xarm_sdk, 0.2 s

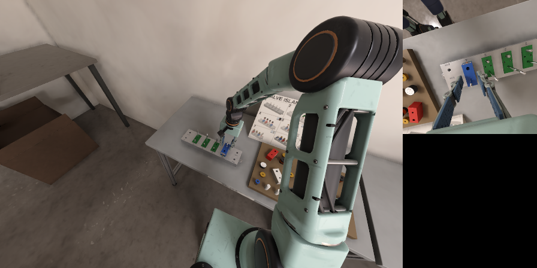R 449 212 78, 0 0 -100, 9 100 0, 41. Base. Head 24 50. Camera -9 166 695, 59 26 -77, 40 -92 0
arm.set_servo_cartesian([449.2, 211.6, 77.6, -179.9, 0.2, 175.1])
arm.set_gripper_position(254)
base.move(0.0, 0.0, 0.0)
head.move(23.7, 50.1)

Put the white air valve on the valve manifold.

arm.set_servo_cartesian([447.8, 200.0, 114.6, -179.9, 0.2, 168.6])
base.move(-0.1, -0.2, 0.0)
